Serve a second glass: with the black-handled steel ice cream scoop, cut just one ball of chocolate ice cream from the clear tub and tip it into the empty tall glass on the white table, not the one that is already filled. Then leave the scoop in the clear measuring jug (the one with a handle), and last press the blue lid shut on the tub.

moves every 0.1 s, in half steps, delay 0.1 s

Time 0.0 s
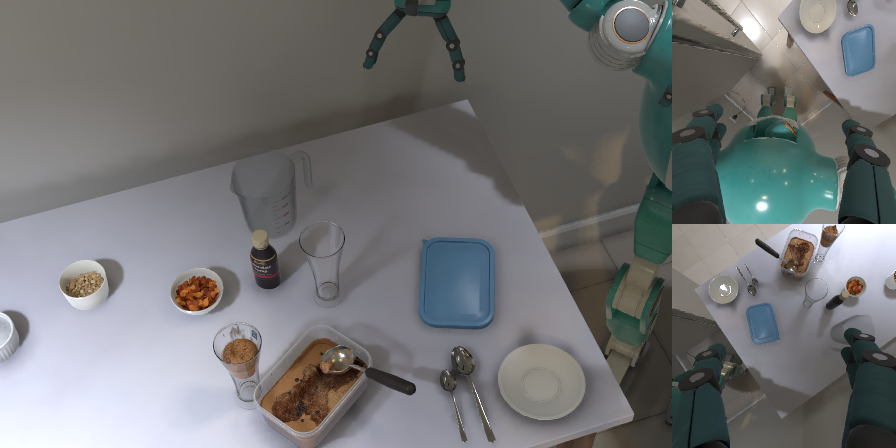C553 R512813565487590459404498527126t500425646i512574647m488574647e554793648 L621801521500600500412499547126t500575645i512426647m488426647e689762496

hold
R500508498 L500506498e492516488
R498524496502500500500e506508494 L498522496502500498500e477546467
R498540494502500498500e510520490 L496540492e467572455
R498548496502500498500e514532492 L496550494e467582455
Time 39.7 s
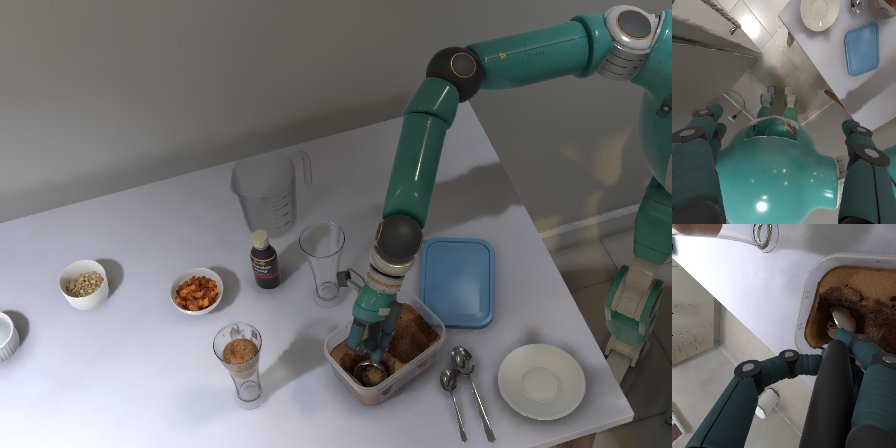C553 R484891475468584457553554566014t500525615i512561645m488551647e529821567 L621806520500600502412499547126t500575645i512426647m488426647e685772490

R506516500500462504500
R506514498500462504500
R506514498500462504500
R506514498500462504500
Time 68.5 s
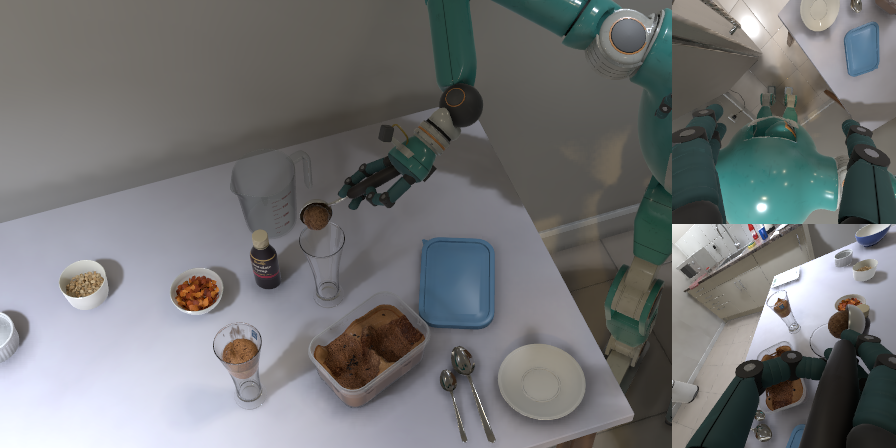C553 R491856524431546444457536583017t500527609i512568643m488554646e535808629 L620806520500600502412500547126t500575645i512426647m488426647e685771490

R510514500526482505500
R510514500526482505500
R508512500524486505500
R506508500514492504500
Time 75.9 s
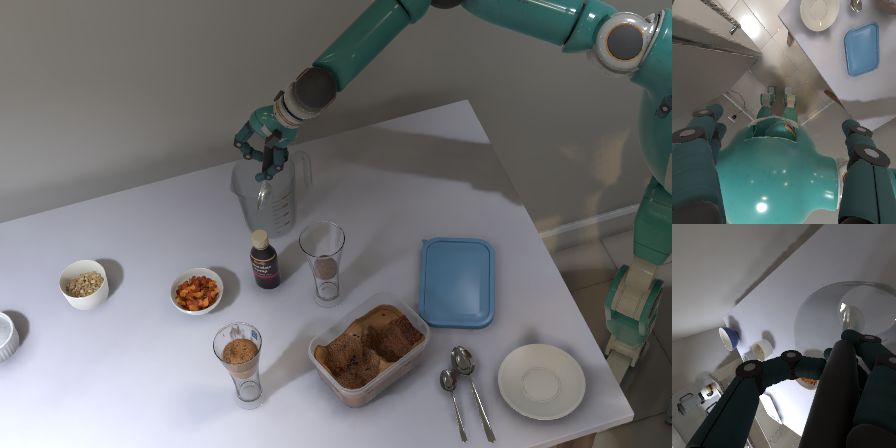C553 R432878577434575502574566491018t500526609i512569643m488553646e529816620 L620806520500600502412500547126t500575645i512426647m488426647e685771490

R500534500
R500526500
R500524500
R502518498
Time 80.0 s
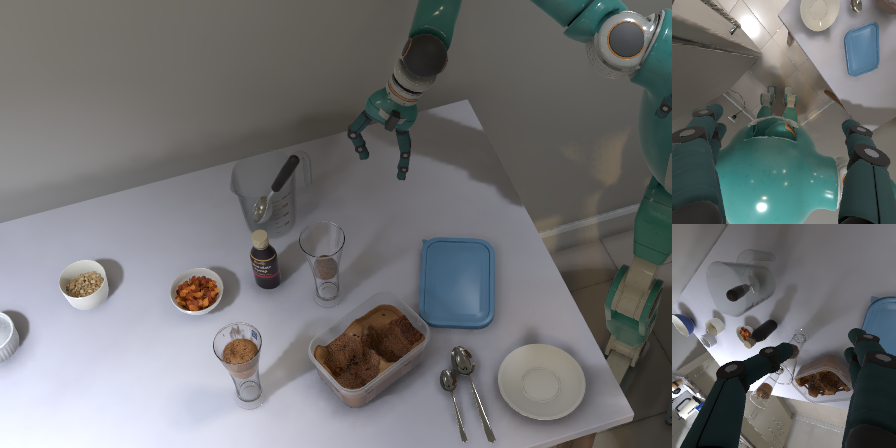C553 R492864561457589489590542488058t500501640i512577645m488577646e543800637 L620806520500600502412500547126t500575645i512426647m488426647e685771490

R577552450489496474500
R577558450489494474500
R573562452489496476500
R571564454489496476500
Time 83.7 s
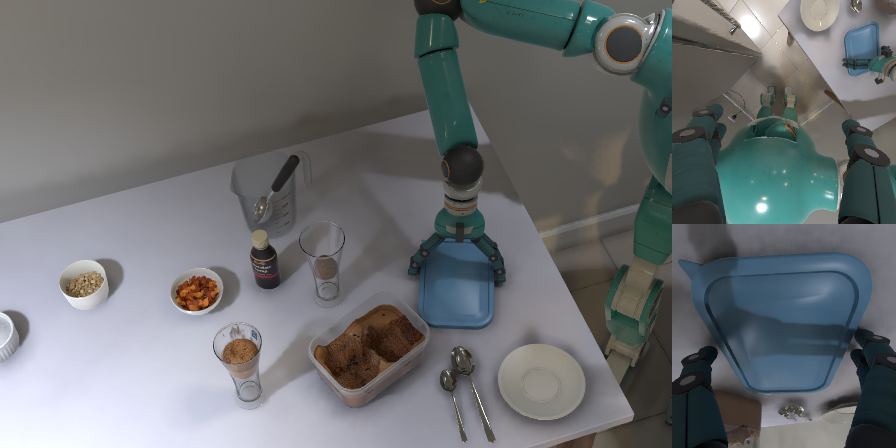C553 R531921538497596471600500491126t500415639i512584641m488584641e526822616 L620806520500600502412500547126t500575645i512426647m488426647e685771490

Rt500499499i500501499m500501499
Rt500505503i500498501m500498501
Rt500508505i500493504m500493504
Rt500504503i500495503
Rt500503502i500495503
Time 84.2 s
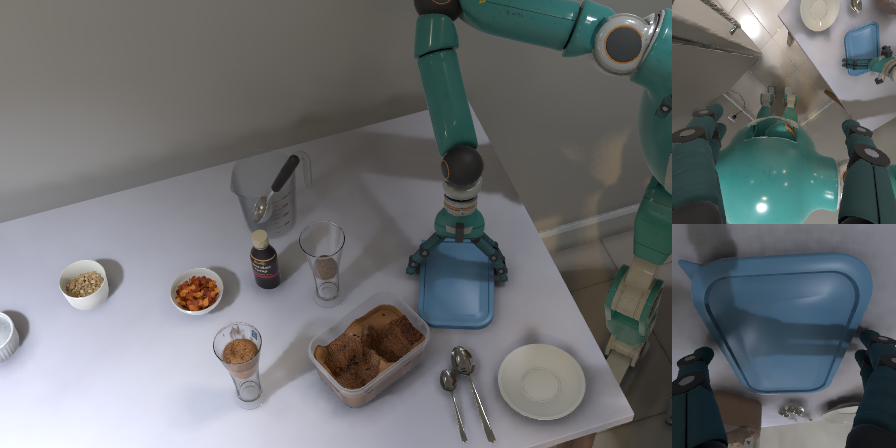C553 R531921538497596471600500491126t500416640i512585640m488585640e526822616 L620806520500600502412500547126t500575645i512426647m488426647e685771490

Rt500503502i500496503m500496503
Rm500496502
Rt500503502i500495503m500495503
Rt500504502i500493503m500495502
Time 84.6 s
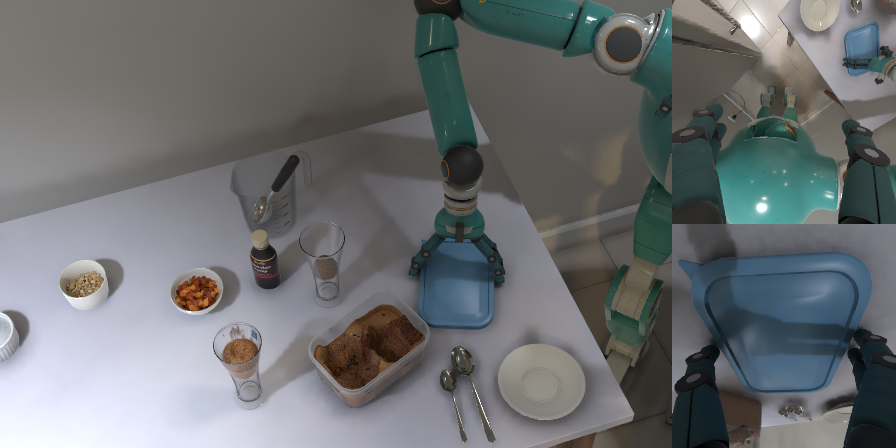C553 R531921538497596471600500491126t500420642i512581643m488579644e526822616 L620806520500600502412500547126t500575645i512426647m488426647e685771490

Ri500493503m500496502
Rt500503502m500496501
Rt500498499m500501500
hold
Ri500495503
hold
Rt500509504i500495502m500494502
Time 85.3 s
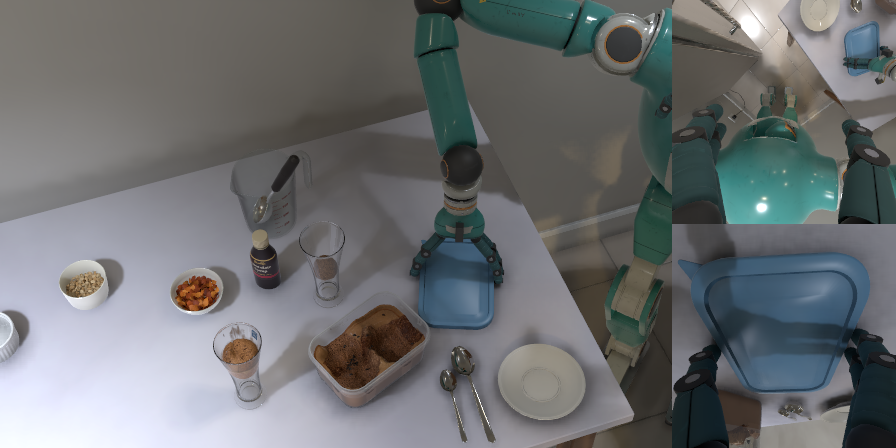C553 R531921538498596471600500491126t500420643i512579644m488577645e526822616 L620806520500600502412500547126t500575645i512426647m488426647e685771490

Rt500519507i500487504m500486505
Rt500527508i500480506m500480506
Rt500525507i500479506m500478506
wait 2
R500480500m500478506
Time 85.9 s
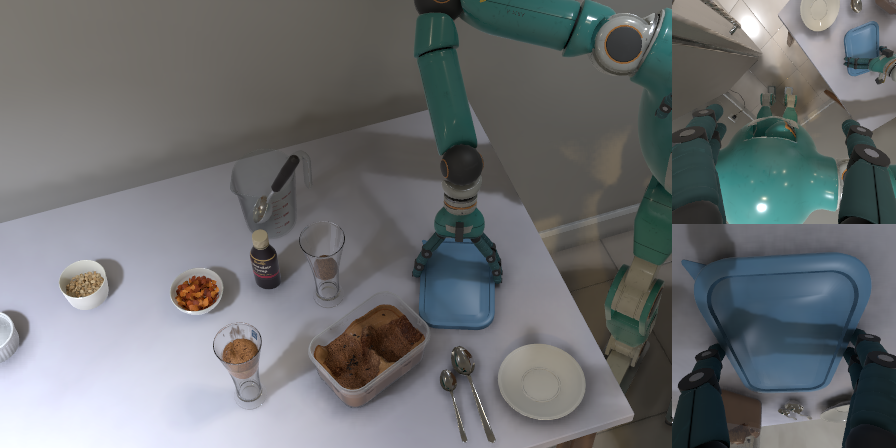C553 R531921538498596471600500491126t500425646i512576645m488575646e526821617 L620806520500600502412500547126t500575645i512426647m488426647e685771490

R500454500i500481506
R500430498500500500500
R498416498500502500500
R490414486500508500500
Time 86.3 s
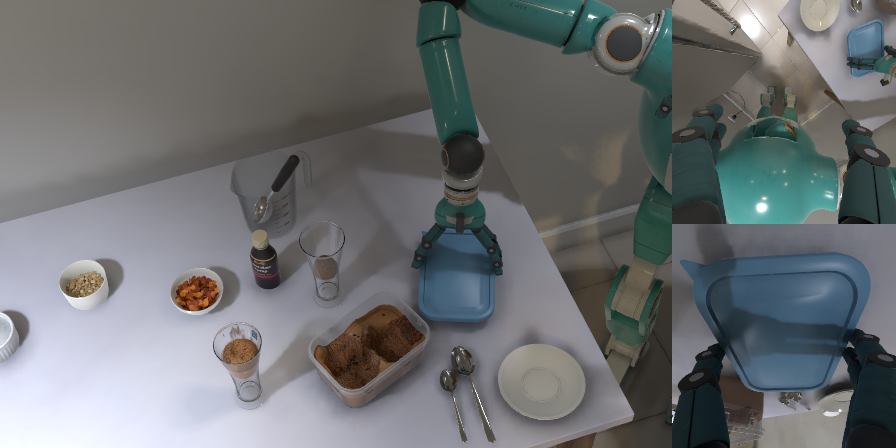C553 R531912538497596471600500491126t500425645i512575645m488574646e528817620 L620806520500600502412500547126t500575645i512426647m488426647e685771490

R481420470500514500500
R465440451500524498500
R453462435500530498500
R448478429500534500500
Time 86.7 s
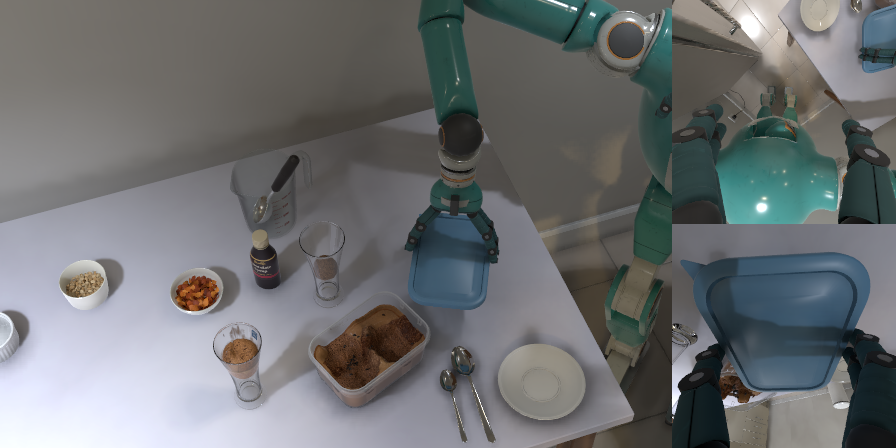C553 R527895532494596471598500480126t500425645i512575645m488574646e529814620 L620806520500600502412500547126t500575645i512426647m488426647e685771490

R446486429500534500500
R446492429500534500500
R444496433500536502500e484528428
R443500435500536502500e490524426
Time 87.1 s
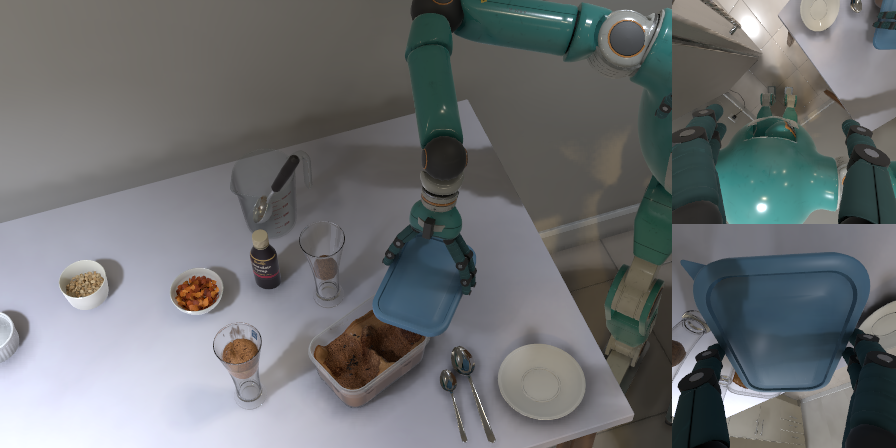C553 R515892517488596474590499456126t500425645i512575645m488574646e524822606 L620806520500600502412500547126t500575645i512426647m488426647e685771490

R441502437498534500500e494526426
R441506439498534500500e498528426
R439506441498534502500e504520430
R449510451500528502500e506520432
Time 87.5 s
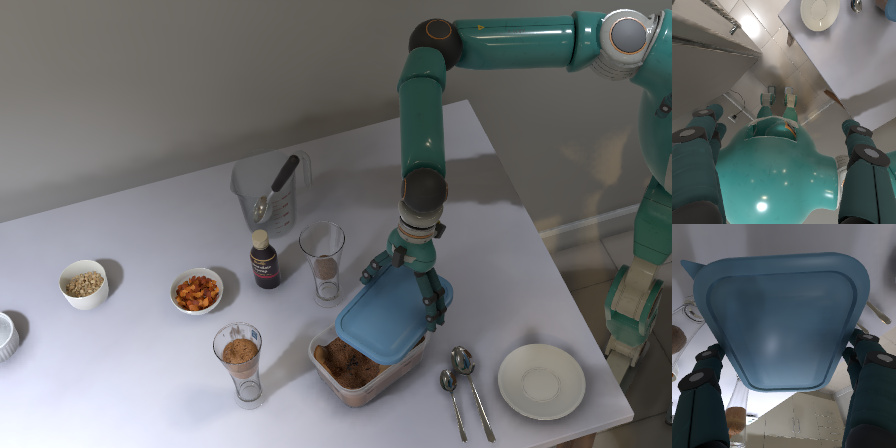C553 R502892503481596478575499434126t500425645i512575645m488574646e523828590 L620806520500600502412500547126t500575645i512426647m488426647e685771490

R459506461500522502500
R478506481500512500500
R492500492
Rt500523506m500478506
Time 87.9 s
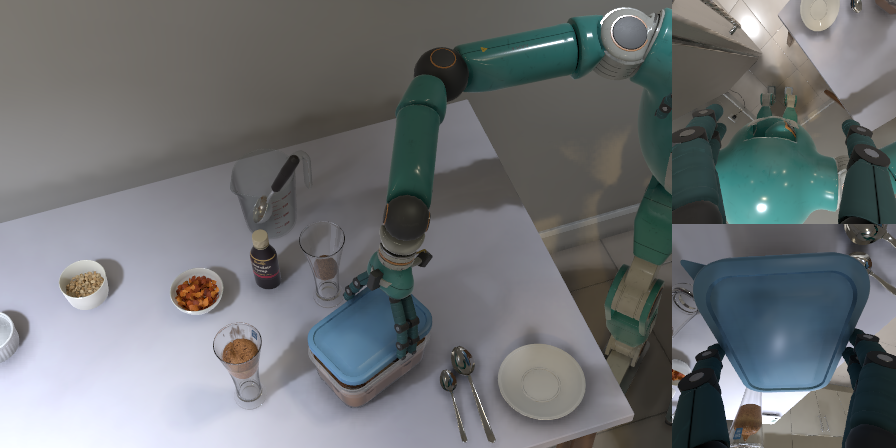C553 R494894495478596482563500423126t500425645i512575645m488574646e525831578 L620806520500600502412500547126t500575645i512426647m488426647e685771490

R502500500500500502500
R502500500
hold
hold
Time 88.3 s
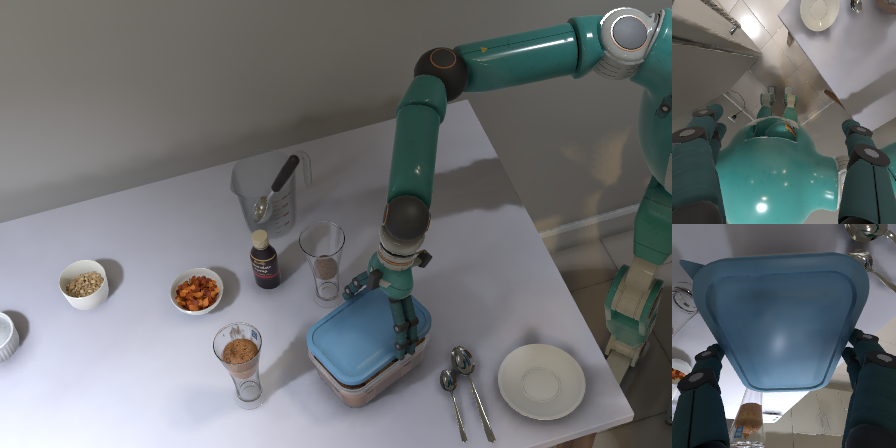C553 R493894495477596482563500422126t500424645i512575646m488574647e524831578 L620806520500600502412500547126t500575645i512426647m488426647e685771490

hold
hold
R500502500
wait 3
R500510506496500500500
R500518512490502502500
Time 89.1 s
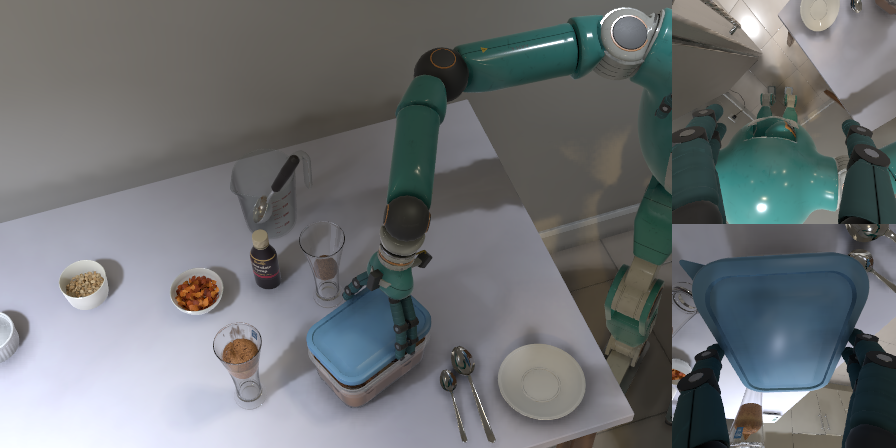C553 R493894495477596482563500422126t500424645i512575646m488574647e524831578 L620806520500600502412500547126t500575645i512426647m488426647e685771490

R500520510492502502500
R502518506496500502500
R502516502498500500500
R500516500
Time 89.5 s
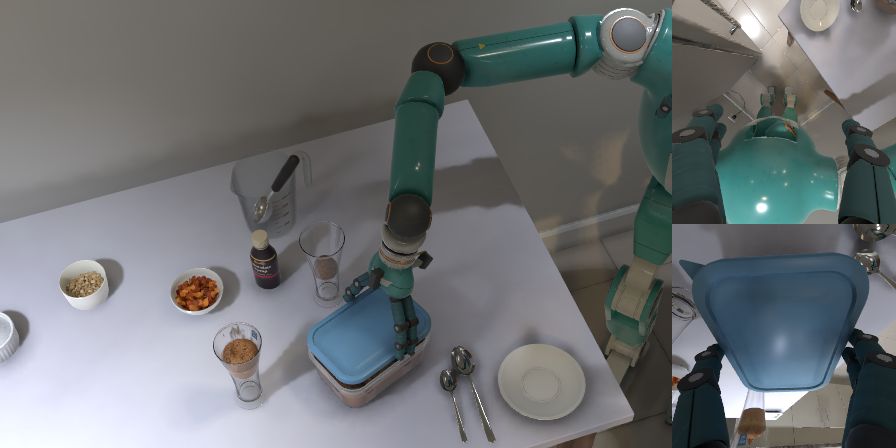C553 R494898497476594477563497422126t500424645i512575646m488574647e524832583 L620806520500600502412500547126t500575645i512426647m488426647e685771490

R500514498
R500512500
R500512500
hold
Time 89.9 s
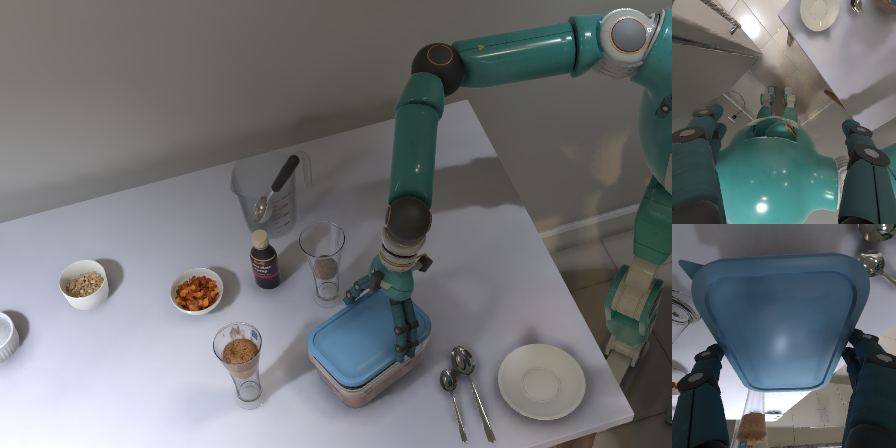C553 R494900497476594476562496422126t500424645i512575646m488574647e523833583 L620806520500600502412500547126t500575645i512426647m488426647e685771490

hold
R500508498
R500506492
R500506488
R500506486
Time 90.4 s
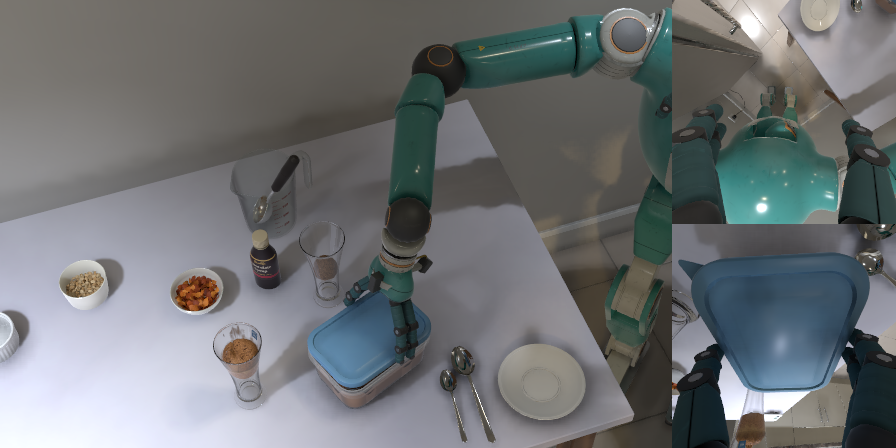C553 R494900496476594476562496422126t500424645i512575646m488574647e524833582 L620806521500600502412500547126t500575645i512426647m488426647e685771490

R498506486504500502500
R498506484
R498506486
R500506488504500500500
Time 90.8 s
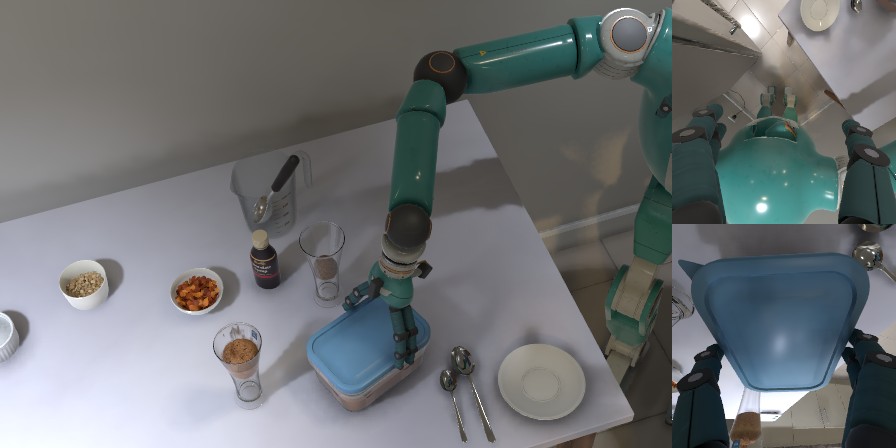C553 R493900493476594477563497422126t500424645i512575646m488573647e524834579 L620806520500600502412500547126t500575645i512426647m488426647e685771490

R500504490
R500506490504500500500
R500508490
R500510492502500498500
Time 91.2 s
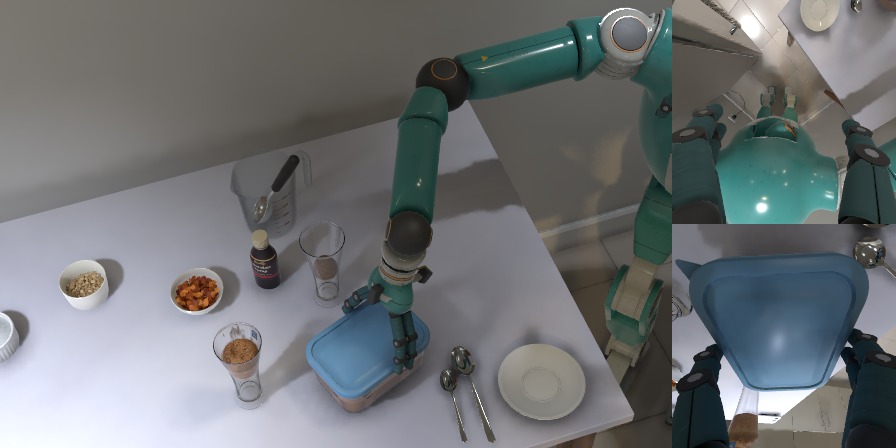C553 R493901492475595480562500422126t500423645i512574646m488573647e525835576 L620806520500600502412500547126t500575645i512426647m488426647e685771490

R500510496502500498500
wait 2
R500516496
R500520496
R500524498
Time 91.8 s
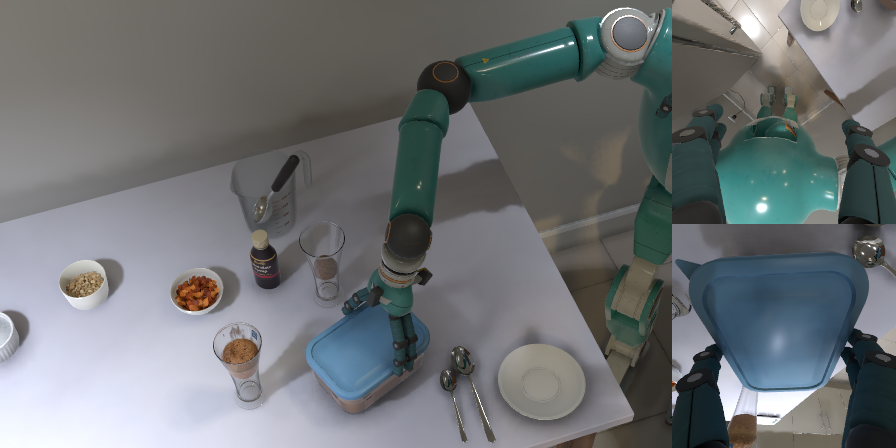C553 R493901491475595481562500422126t500423644i512574646m488573647e525835574 L621806521500600502412500547126t500575645i512426647m488426647e685771490

R500528498i500485505m500480505
R500532498t500528508i500484505m500482505
R500536498
R500536498
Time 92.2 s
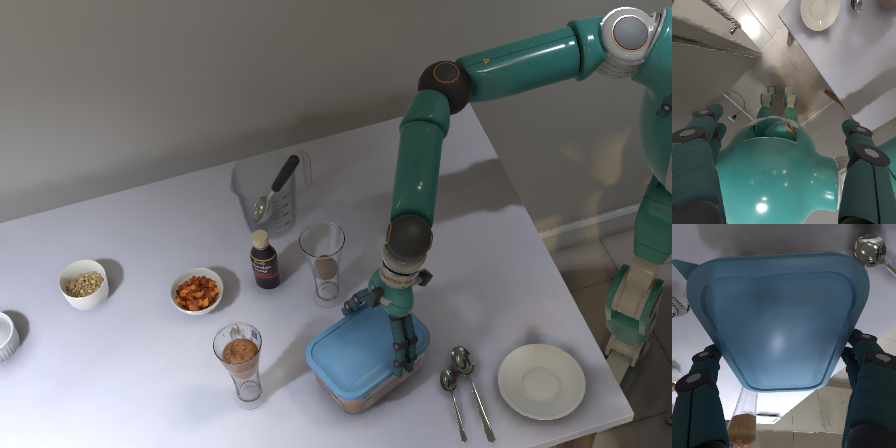C553 R493901491475595480562500422126t500422644i512574646m488573647e525836574 L621806521500600502412499547126t500575645i512426647m488426647e685771490

hold
hold
R500526500
R500518500
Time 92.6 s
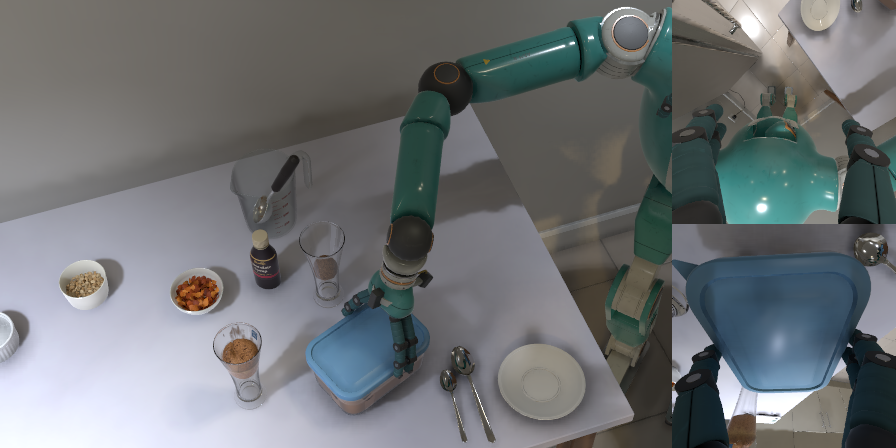C553 R493902491474595481562501422126t500422644i512574646m488573647e526836574 L621806521500600502412499547126t500575645i512426647m488426647e685771490

R500512500
R500506500
R500500500
R500494500
